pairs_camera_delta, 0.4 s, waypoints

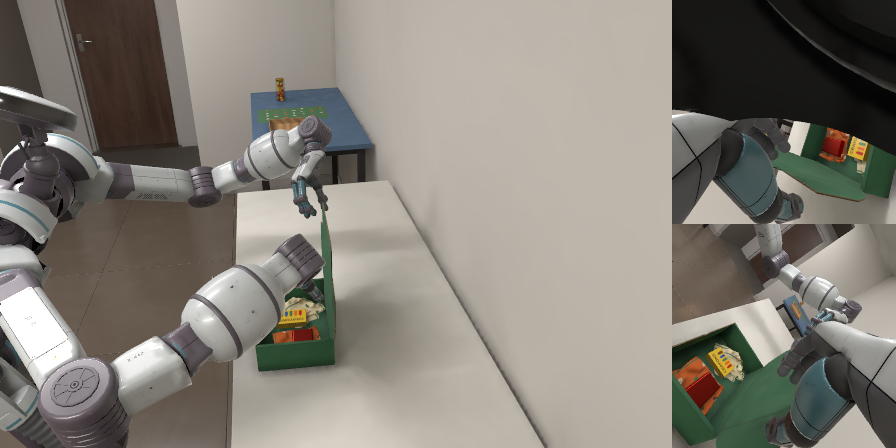R -59 142 1341, 34 60 73, -36 -63 69, 60, tips 21 18 153, 34 98 155, 9 98 154. L -58 -48 1667, 37 93 4, 50 -23 83, 60, tips 22 -18 153, 33 -98 155, 9 -99 154. Base. Camera 1041, -3 -88 -47

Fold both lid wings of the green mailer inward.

R: position x=+42 y=-6 z=-21 rotation rx=-1.0 ry=-14.3 rz=-14.3 grip=+1 thumb thumb_x=+0 thumb_y=+0 thumb_z=+0 index index_x=+0 index_y=+1 index_z=+0 middle middle_x=+0 middle_y=-1 middle_z=+0 | L: position x=+0 y=+0 z=+0 rotation rx=-0.1 ry=+0.0 rz=+0.0 grip=-1 thumb thumb_x=+0 thumb_y=+0 thumb_z=+0 index index_x=+0 index_y=+0 index_z=+0 middle middle_x=+0 middle_y=+0 middle_z=+0 | base forward=+0 left=+0 turn_left=+0.0
